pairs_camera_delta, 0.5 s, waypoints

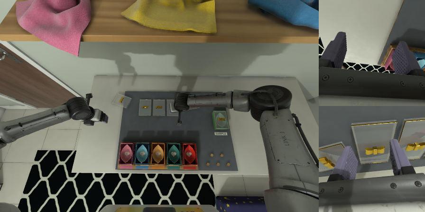R 104 25 796, -9 27 96, -99 10 -13, 58. L -335 74 675, 0 36 93, 100 1 0, 81. Base. Head 0 69. Camera 823, 0 -36 -93

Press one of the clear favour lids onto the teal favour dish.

R: position x=-11 y=-27 z=+33 rotation rx=-6.1 ry=+7.9 rz=+6.5 | L: position x=+0 y=+0 z=+0 rotation rx=+0.0 ry=+0.1 rz=-0.1 | base forward=+0 left=+0 turn_left=+0.0 | head pan=+0.1 tilt=+0.0
